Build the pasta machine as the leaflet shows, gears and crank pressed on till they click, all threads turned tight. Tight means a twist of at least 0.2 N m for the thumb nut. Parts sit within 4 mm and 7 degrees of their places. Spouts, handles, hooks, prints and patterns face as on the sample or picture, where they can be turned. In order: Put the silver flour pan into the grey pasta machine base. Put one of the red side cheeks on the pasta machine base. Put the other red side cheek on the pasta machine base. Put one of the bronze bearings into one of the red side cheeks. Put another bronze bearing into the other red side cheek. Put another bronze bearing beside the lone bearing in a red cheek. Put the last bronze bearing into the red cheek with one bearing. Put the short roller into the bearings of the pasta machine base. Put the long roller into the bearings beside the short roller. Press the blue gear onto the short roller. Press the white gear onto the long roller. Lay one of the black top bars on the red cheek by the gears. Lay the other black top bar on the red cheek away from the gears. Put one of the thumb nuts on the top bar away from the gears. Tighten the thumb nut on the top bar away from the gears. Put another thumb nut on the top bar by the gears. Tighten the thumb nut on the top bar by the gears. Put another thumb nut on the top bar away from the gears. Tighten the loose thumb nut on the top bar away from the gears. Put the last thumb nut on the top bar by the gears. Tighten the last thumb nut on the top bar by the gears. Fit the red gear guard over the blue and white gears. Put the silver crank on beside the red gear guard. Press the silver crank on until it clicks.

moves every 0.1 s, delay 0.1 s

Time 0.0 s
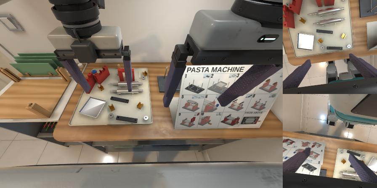C552 R534558284500600500400500498128e608502279 L475568304500600500600500502128e403520292

hold
R499504501500501500500 L496502500e496498497
R497510502500504500500 L489505499e488495491
R494520504500508500500 L477509499e478499485
R491530507500511500500 L465515498e468509479
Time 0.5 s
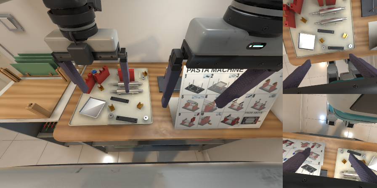C552 R533561285500600500400500503128e608502279 L471570304500600500600500502128e401519290

R489538508500514500500 L457519498
R488542509500516500500 L454520497
R488543509500516500500 L454519497
R488543509501516500500e486509515 L454520497
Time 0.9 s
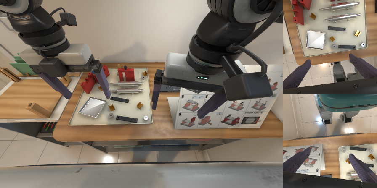C552 R529575288500600500402501522128e604506285 L455577303501600500600499502128e385525279

R488541509501516501500e485509514 L454520497
R488539509500515501500e485513515 L456519497
R491531508500512500500e488510512 L464515498
R494521505501508500500e491508508 L476510499
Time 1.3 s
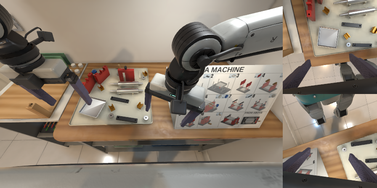C552 R523596293500600499411501546128e597512292 L433587302501600500600499502128e373533262

R497511502501504501500e496504503 L487505499
Re500501500 L495502500
R500500501
R500500500500500500500
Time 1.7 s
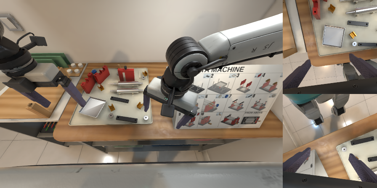C552 R522600294500600500414500551128e595513294 L428589302500600500600500502128e369534256

R500500500
B500500495
B500500484
B500500468
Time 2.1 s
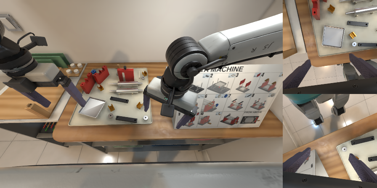C552 R522600294500600500414500551128e595514295 L428589302500600500600500502128e369534255

L502500500 B500500453
R501500500 L502500501 B500500442
B500500435
B500500432
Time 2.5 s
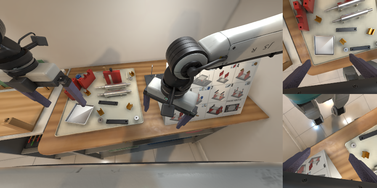C552 R522600294500600500414500551128e593514297 L428589302500600500600500502128e369534253

B500500433
B500500437
B500500446
B500500458
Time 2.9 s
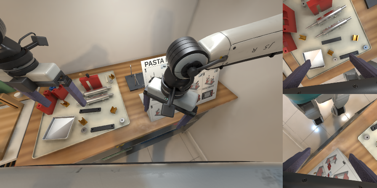C552 R522600294500600500414500551128e593514296 L428589302500600500600500502128e369534254

B500500473
L499500499 B500500488
R499500500 B496500496
B489500496
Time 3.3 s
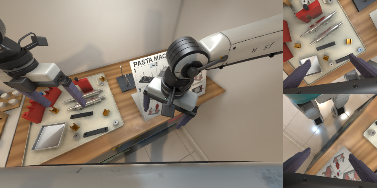C552 R522600293500600500414500551128e595514294 L428589302500600500600500502128e370534256

L500499499 B480500491
B472500486
B465501482
B458501479
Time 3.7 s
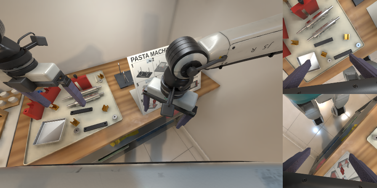C552 R522600293500600500414500551128e594514297 L428589302500600500600500502128e369534257

B451501476
B445501473
B440502470
B437502468
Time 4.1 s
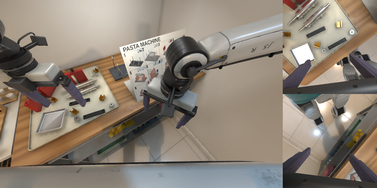C552 R522600293500600500414500551128e595514294 L428589302500600500600500502128e370534256

L500500500 B434502467
B432502466
B431502466
B431502466
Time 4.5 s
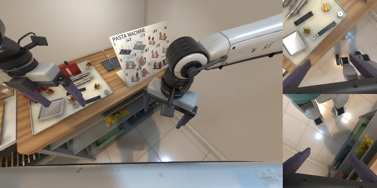C552 R522600294500600500414500551128e594514299 L428589302500600500600500502128e369534258

R500500500 B432502467
B435502467
B438502469
B442502471
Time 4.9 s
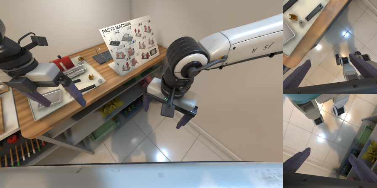C552 R522600294500600500414500551128e595514294 L428588302500600500600500502128e370534257

B447501474
B453501477
B460501480
B467501483
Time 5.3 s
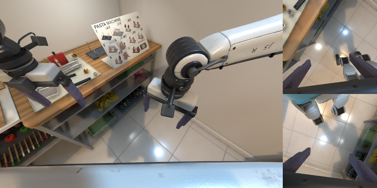C552 R522600294500600500414500551128e594514297 L428588302500600500600500502128e369534258

R499500501 L499501500 B475500487
B483500491
B491500495
B499500501
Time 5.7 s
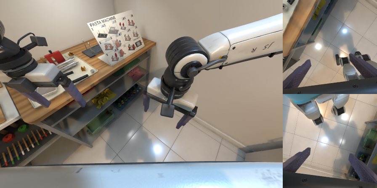C552 R522600294500600500414500551128e595514295 L428589302500600500600500502128e369534256

B505500508
B511500517
B517500526
B522501534
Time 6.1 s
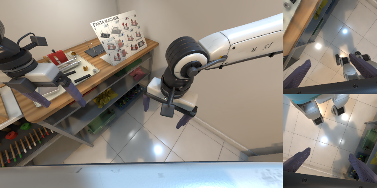C552 R522600294500600500414500551128e596514293 L428589302500600500600500502128e370534257

L499500501 B527501541
B532501549
L499500500 B536502556
R499500501 B540503562
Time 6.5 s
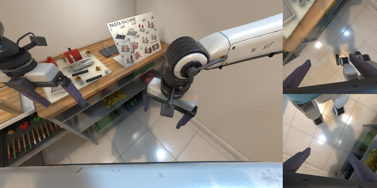C552 R522600294500600500414500551128e595513295 L428588302500600500600500502128e369534256

B544503567
B547503571
B549503575
B551504578
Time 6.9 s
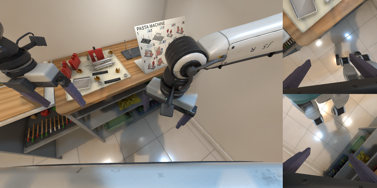C552 R522600294500600500414500551128e594513294 L428588301500600500600500502128e369534256

B552504580
B552504580
B552504580
B551504579
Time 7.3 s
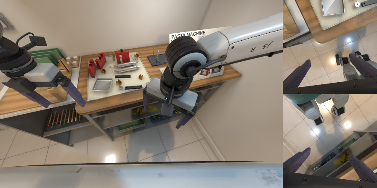C552 R522600294500600500414500551128e597513288 L428589301500600500600500502128e371534257

B550503577
B548503574
B546503570
B543503565
